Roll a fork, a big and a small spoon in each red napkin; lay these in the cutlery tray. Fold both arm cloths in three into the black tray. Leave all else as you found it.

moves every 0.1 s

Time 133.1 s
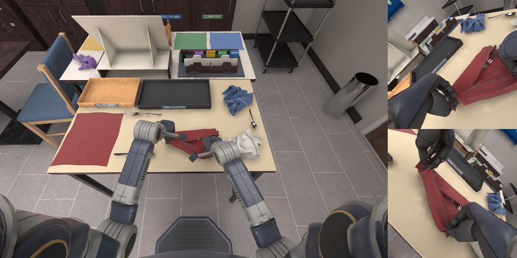C556 R519674336501600495478505597000t514539626i521551626m504550625r487547622l473549609e557634243 L476662348499600496480496402000t515457622i521444625m504446624r487448622l473447609e451634254 E500556

R501503498498500499500
hold
R500504499
hold
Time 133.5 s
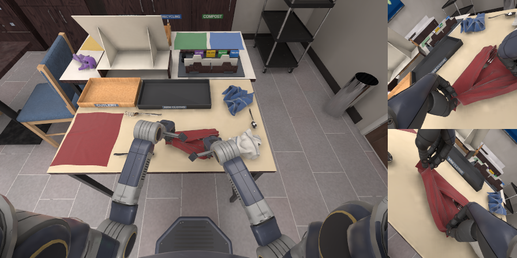C556 R519674335502600494478506597000t514539626i521551626m504550625r487547622l473549609e558634244 L476662348499600496480495402000t515457622i521444625m504446624r487448622l473447609e451634253 E500556

hold
hold
R501500499500500500500t502517494i499491497m501495498
R501496499501500500500t502519493i499490496
R502492501
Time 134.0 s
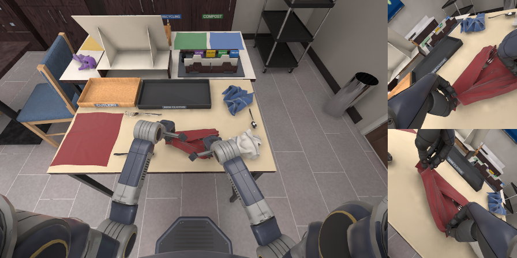C556 R519674335502600494478506597000t515540626i522551626m504551626r487547622l473549609e557634243 L476662348499600496480495402000t515457622i521444625m504446624r487448622l473447609e451634253 E500556

R502491501501500501500t502519493 L500499500
R502490501m500494497 L500499500499500500500
R502490502
R502490504
